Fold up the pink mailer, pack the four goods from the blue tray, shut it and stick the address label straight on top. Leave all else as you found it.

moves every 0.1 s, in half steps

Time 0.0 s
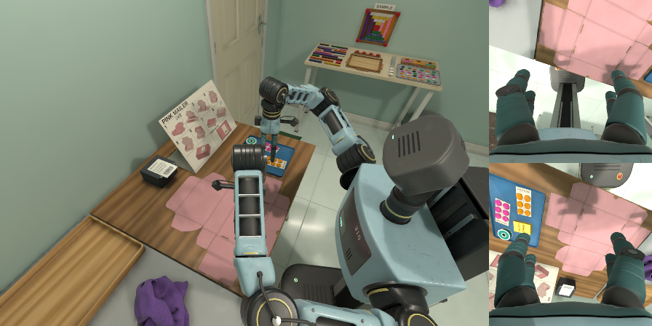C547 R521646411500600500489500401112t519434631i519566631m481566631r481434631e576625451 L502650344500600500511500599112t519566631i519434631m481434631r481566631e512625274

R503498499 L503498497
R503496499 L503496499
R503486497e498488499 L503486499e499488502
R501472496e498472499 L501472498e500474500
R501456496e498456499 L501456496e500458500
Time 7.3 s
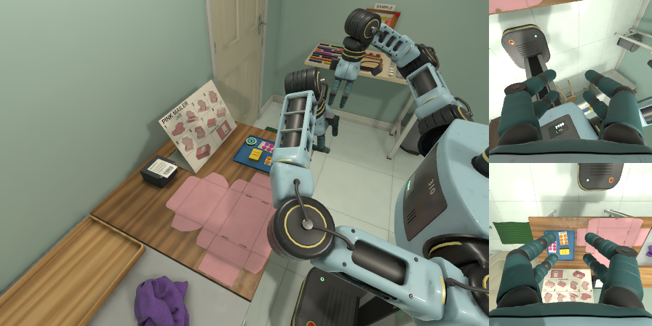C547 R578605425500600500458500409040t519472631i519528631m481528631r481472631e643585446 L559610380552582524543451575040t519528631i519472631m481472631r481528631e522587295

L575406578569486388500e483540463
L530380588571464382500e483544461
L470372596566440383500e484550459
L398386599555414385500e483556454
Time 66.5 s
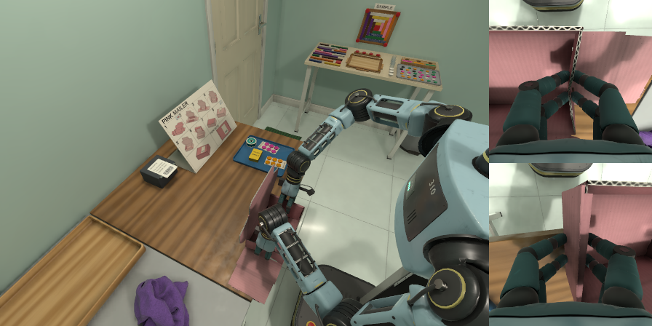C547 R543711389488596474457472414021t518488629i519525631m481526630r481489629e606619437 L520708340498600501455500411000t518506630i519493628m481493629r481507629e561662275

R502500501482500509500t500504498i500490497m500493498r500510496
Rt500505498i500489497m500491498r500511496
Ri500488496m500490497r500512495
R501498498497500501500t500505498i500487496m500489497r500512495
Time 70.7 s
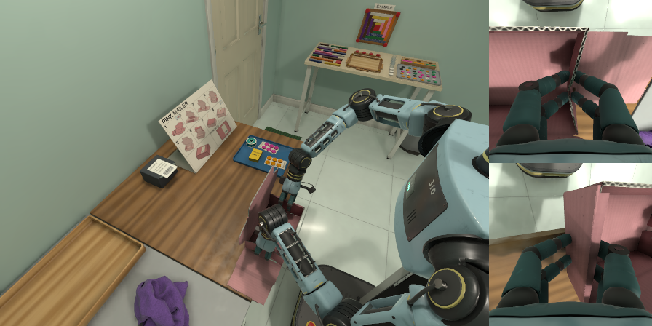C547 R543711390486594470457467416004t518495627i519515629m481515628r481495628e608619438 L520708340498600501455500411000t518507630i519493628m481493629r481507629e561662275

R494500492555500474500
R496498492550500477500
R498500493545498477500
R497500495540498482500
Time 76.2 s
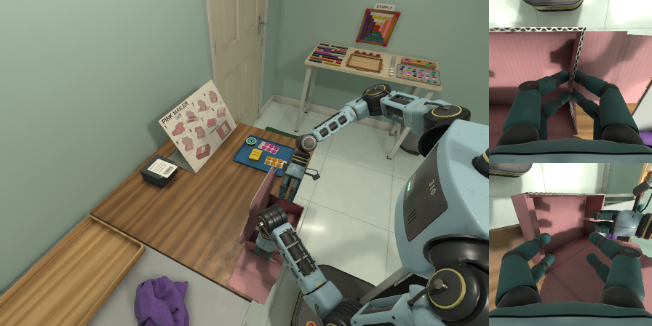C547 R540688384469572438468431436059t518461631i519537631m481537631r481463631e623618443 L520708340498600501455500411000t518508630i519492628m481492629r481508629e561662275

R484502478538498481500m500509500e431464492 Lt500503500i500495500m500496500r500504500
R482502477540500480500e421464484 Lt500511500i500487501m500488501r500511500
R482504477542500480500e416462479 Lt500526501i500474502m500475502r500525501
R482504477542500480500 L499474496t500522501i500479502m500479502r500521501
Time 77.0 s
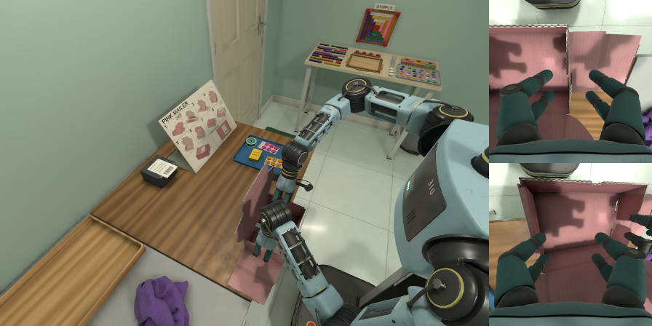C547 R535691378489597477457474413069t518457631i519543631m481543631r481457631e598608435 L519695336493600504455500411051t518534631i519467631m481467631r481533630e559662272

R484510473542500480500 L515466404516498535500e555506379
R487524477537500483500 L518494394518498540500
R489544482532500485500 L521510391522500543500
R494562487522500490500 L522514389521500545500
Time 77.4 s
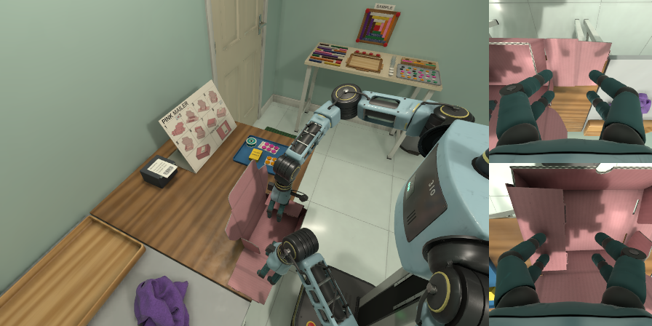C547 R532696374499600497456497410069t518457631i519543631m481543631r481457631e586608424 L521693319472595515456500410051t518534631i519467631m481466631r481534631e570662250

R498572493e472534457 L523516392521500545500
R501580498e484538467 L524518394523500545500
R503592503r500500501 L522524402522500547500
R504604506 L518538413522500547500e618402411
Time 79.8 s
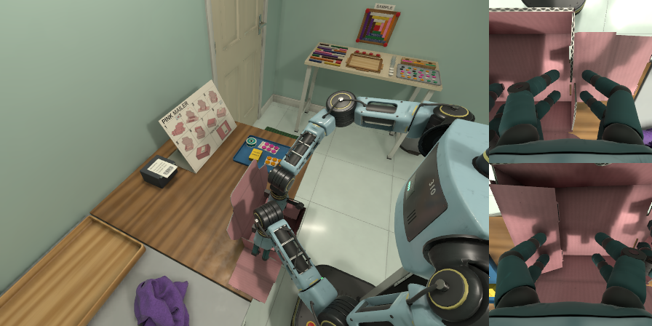C547 R531700374503600505456506410069t518458631i519543631m481543631r481457631e580610417 L518706340502600499456500410031t518524631i519477631m481476631r481523631e558661276

L503538499
hold
hold
hold
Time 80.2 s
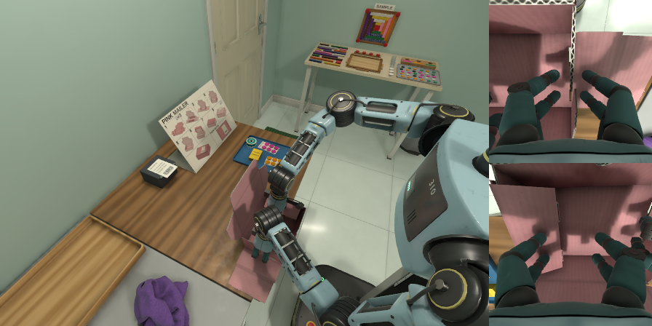C547 R531700374503600505456506410068t518458631i519543631m481543631r481457631e580610417 L519710340502600500456500410031t518524631i519477631m481476631r481523631e559661276

Rt500499499
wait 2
Rr500499501
L503498499
Rt500501501
hold
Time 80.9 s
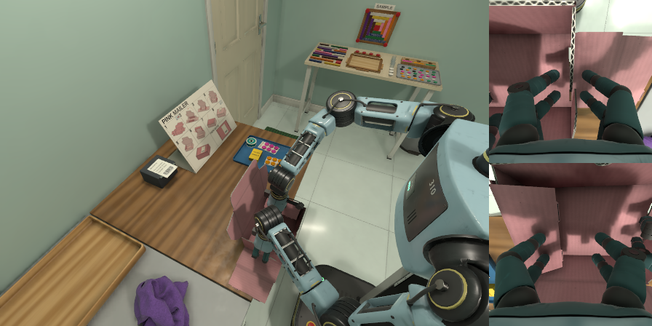C547 R531700374502600505456506410069t518457631i519543631m481543631r481457631e580610417 L519709340501600500456500410031t518524631i519477631m481476631r481523631e559661276

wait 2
L498500499499500502500t500495500i500504500m500505500r500496500
L496502499501498504500
Rr500499500 L494502498t500495500i500504500m500505500r500496500
Lt500495500i500504500m500505500r500496500
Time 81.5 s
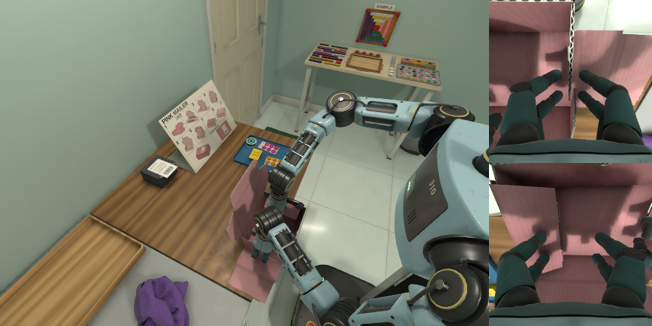C547 R531700374502600505456506411068t518458631i519543631m481543631r481457632e580610417 L518710340500600500457500410023t518519631i519480631m481481631r481520631e559661275

L500500500500500500500t500495500i500504500m500505500r500496500
Lt500495500i500504500m500505500r500496500
Lt500495500i500504500m500505500r500496500
Rr500500499 Lt500495500i500504500m500505500r500496500
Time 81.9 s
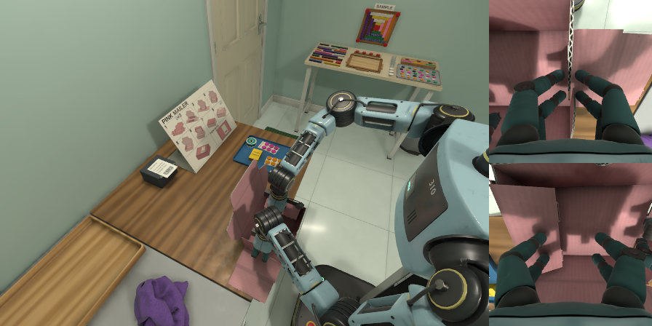C547 R531700374502600505456506410068t518458631i519543631m481543631r481457631e580610417 L518710340500600500457500410012t518513631i519485631m481486631r481515631e559661276

Lt500495500i500504500m500505500r500496500
Lt500495500i500504500m500505500r500496500
Lt500495500i500504500m500505500r500496500
Rt500499499 Lt500496500i500504500m500505500r500496500
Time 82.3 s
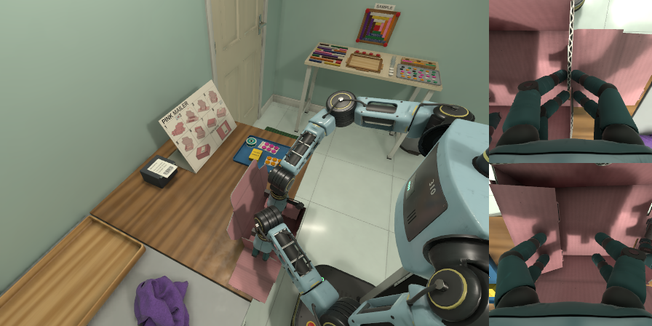C547 R531700374503600505456506410068t518458631i519543631m481543631r481458631e580610417 L518710340500600500457500410002t518507631i519489631m481492631r481511631e559661276

L501500498t500499500i500504500r500496500
Rr500500501 L501504498t500497499i500503499m500503499r500497499
L503506499t500492496i500511495m500511494r500489495
L502508501t500486493i500519490m500519489r500481490
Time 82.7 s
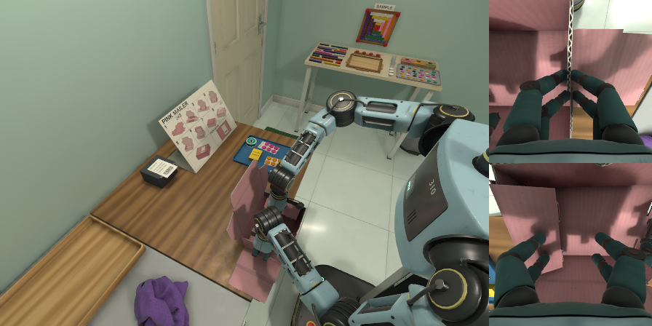C547 R531700374502600505456506410069t518457631i519543631m481543631r481458631e580610417 L518710340500600500457500410000t518505631i519490631m481494631r481509631e559661275

L502510501t500485492i500521488m500521487r500479488
L502512501
Rt500500501 L503512499t500487493m500519489r500480489
L501514498i500520489
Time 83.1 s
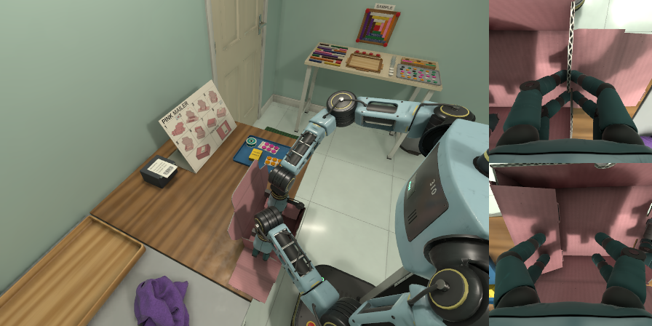C547 R531700374502600505456505410069t518457631i519543631m481543631r481458631e580610417 L518711340500600500457500410000t518504630i519491630m481495630r481508630e559661276

L501514498
L501514498
hold
hold
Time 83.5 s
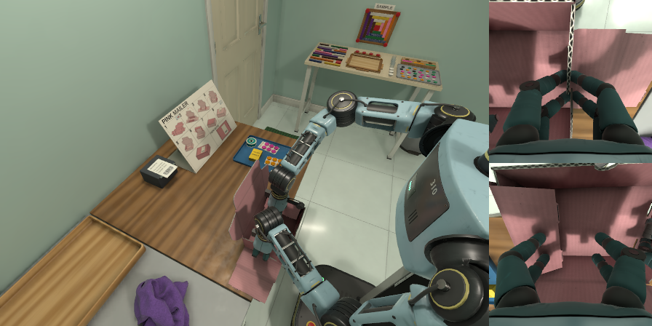C547 R531700374502600505456505410069t518457631i519543631m481543631r481458631e580610417 L518711340500600500457500410000t518504630i519491630m481495630r481508630e559661276

L501510498t501489495i500519491m500517491r500482491
Lt501491496i500515493m500514493r500485493
Rr500500499 Lt501492496i500513494m500512494r500488494
Lt501493497i500511495m500510495r500489495
Lt501494498i500510496m500509496r500490496
Lt501495498i500510496m500508496r500491496
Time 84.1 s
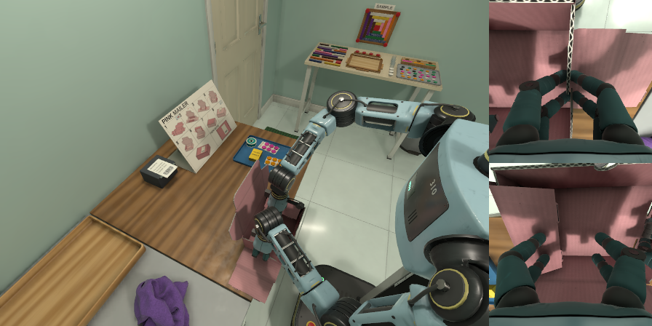C547 R531700374502600505456505410069t518457631i519543631m481543631r481458631e580610417 L518711340500600500457500410000t518504631i519490630m481495630r481509630e559661276

Rt500501499 Li500509497m500508497r500492497
L503510499
L503510499t500495498m500507497r500493497
Rr500500501 Lt500496498
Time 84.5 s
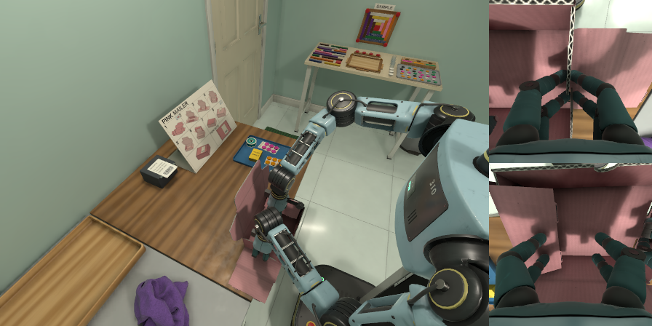C547 R531700374502600505456505410068t518458631i519543631m481543631r481457630e580610417 L518712340500600500457500410000t518505630i519490631m481494630r481509630e559661276

Li500508496
Rt500499501
Li500508497
hold
L501508498r500493498
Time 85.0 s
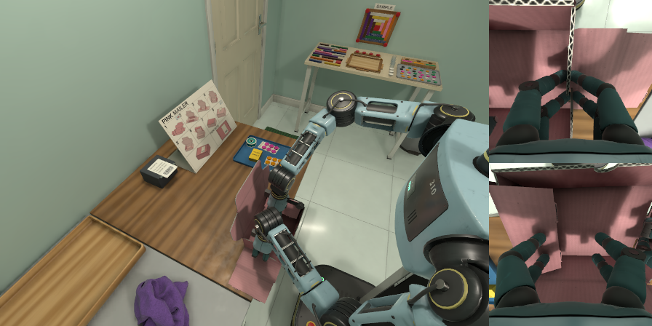C547 R531700374502600505456505410069t518457631i519543631m481543631r481457631e580610417 L518712340500600500457500410000t518505630i519490630m481495630r481509630e559661276

L501510498m500506498
L503512499
L503512499
L503512499
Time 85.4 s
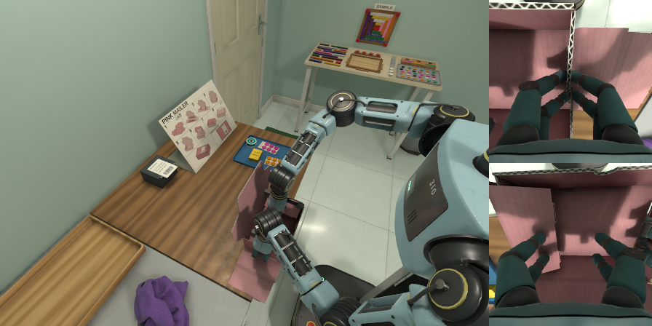C547 R531700374502600505456505410069t518457631i519543631m481543631r481457631e580610417 L518713340500600500457500410000t518505630i519490630m481494631r481509630e559661276

L503512499
L503512499
L503512499
Rr500501499 L503512499
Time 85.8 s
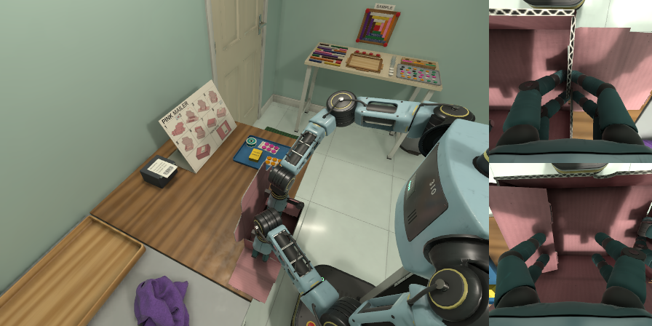C547 R531700374502600505456505410069t518457631i519543631m481543631r481457631e580610417 L518713340500600500457500410000t518505630i519490630m481494631r481509630e559661276

hold
hold
hold
R502454501t500504499i500495500m500495500r500506500 L503508499
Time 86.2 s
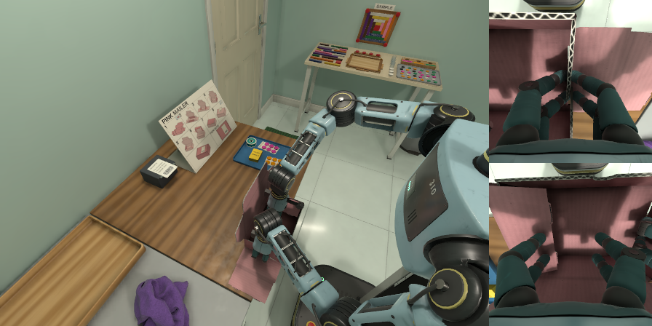C547 R531700374502600505456505410069t518457631i519543631m481543631r481459630e580610417 L518714340500600500457500410000t518505630i519490630m481494631r481509630e559661276

R505412504495500503500t500504500
R514396521482500509500t500505500i500495500m500495500 L502508501
R528412543467500516500t500505500i500495500m500495500r500504500 Lt501497499i499508497m499507497r499493497
R539440561455500521500t500501500i500499500m500499500r500501500
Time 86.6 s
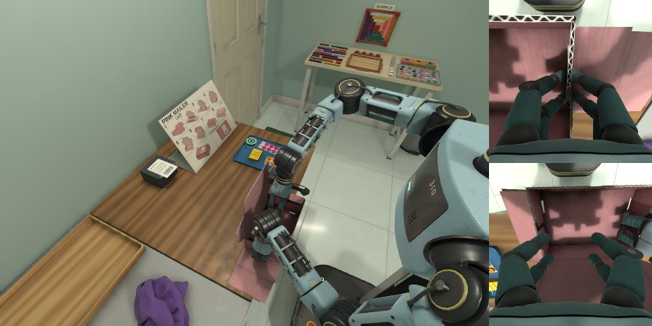C547 R533685378496600494456493411057t518463631i519537631m481537631r481465631e587604426 L517714340500600500457500410000t518505630i519490630m481494631r481509630e559661276

R542462569446498524500t500506499i500489499m500489499r500511499
R544476571443498525500t500501500i500499500m500499500r500501500e646514586
R544482571442498527500t500508499i500490499m500490499r500510499e650518569
R544488571442500527500t500500501i500502500m500502500r500496500
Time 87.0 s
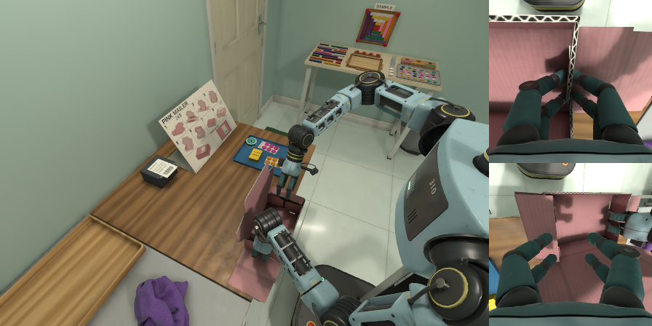C547 R540681388483591463461459418045t518469631i519530631m481530631r481471630e610605442 L518714340500600500457500410000t518505631i519490630m481494631r481509630e559661276

R546496572444500528500t500499500
R542514575445500526500r500495501
R539530578447500527500
R537546578449502525500
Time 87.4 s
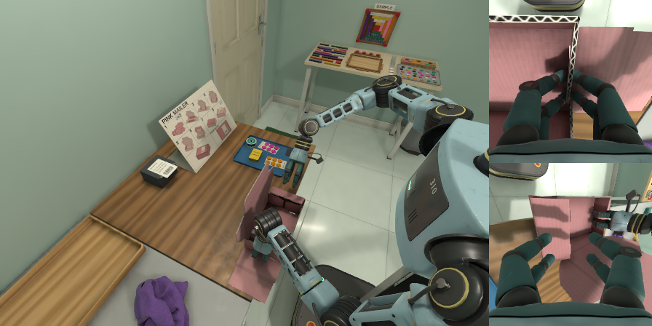C547 R547683400472572437469431435051t518466631i519534631m481534631r481466631e629610446 L518714340500600500457500410000t518505631i519490630m481494631r481509630e559661276

R535552573455502523500
R523540550469502517500 L501506496
R513522525484502511500
hold
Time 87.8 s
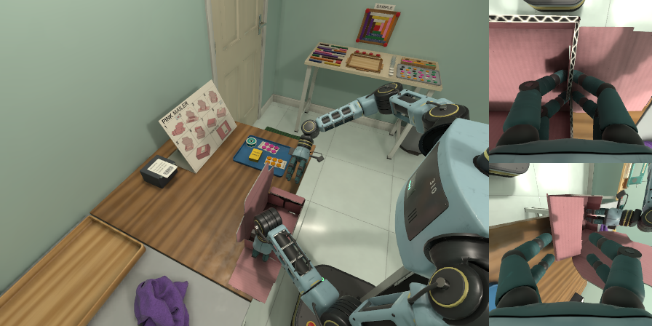C547 R550689408465557426475418448052t518466631i519534631m481534631r481466631e634617445 L518714340500600500457500410000t518505631i519490630m481494631r481509630e559661276

R503502499
hold
hold
R494530485495500503500 Lt501494498i499512495m499511495r499490496
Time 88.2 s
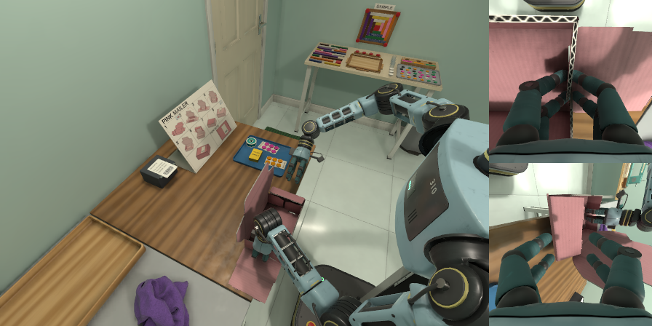C547 R550689408464557426476418449052t518466631i519534631m481534631r481466631e635617445 L518714340500600500457500410000t518505631i519490630m481494631r481509630e559661276

R488558473490500505500 Lt501485492i499524486m499523486r499478487
R482574460487498506500 Lt500477485i499535475m499534474r499466476
R479566455490500505500e470568471 Lt500475483i499537471m499536470r499463472
R478538451
